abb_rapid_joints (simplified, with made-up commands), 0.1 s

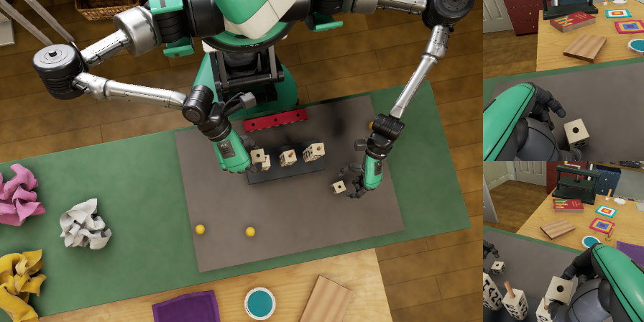R joints 142 58 -99 126 -91 59 -94, 488 -56 1040, 2 51 -86, 100 -3 1, 16, tips 15 24 124, 15 65 125, 7 45 63, -10 42 56, -22 42 51. L joints 129 69 -122 113 -109 34 -104, 594 205 853, 10 -51 -86, -98 -18 0, 31, tips 15 -14 125, 15 -78 125, 7 -43 74, -10 -41 66, -21 -39 60. Torso joints 140. Base. Camera 602 -119 1865, -13 3 -99, 19 98 0
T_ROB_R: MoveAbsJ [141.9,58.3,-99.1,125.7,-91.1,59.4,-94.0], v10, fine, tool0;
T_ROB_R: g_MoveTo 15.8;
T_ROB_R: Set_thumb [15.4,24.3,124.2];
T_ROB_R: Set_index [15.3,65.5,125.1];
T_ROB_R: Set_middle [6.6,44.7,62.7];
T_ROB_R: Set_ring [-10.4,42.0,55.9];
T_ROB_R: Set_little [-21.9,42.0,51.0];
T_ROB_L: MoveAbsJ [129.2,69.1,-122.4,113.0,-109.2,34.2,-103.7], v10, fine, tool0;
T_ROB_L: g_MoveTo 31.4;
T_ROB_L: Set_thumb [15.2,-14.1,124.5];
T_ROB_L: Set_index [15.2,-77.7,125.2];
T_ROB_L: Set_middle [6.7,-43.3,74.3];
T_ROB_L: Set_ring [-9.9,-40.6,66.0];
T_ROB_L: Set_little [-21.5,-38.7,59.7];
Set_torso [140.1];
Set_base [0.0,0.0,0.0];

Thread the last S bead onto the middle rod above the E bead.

T_ROB_R: MoveAbsJ [141.1,55.3,-98.9,125.3,-93.2,58.6,-90.5], v150, fine, tool0;
T_ROB_R: g_MoveTo 0.4;
T_ROB_R: Set_thumb [16.3,36.8,121.3];
T_ROB_R: Set_index [17.3,54.5,122.0];
T_ROB_R: Set_middle [6.6,44.8,62.7];
T_ROB_R: Set_ring [-10.6,42.2,55.6];
T_ROB_R: Set_little [-21.2,41.2,51.6];
T_ROB_L: MoveAbsJ [126.7,67.3,-122.5,112.6,-113.4,32.7,-99.5], v150, fine, tool0;
T_ROB_L: g_MoveTo 26.1;
T_ROB_L: Set_thumb [15.2,-17.7,124.5];
T_ROB_L: Set_index [15.2,-73.5,125.2];
T_ROB_L: Set_middle [6.7,-43.3,74.4];
T_ROB_L: Set_ring [-9.9,-40.7,66.1];
T_ROB_L: Set_little [-21.3,-38.7,59.8];
Set_base [0.0,-0.1,0.0];
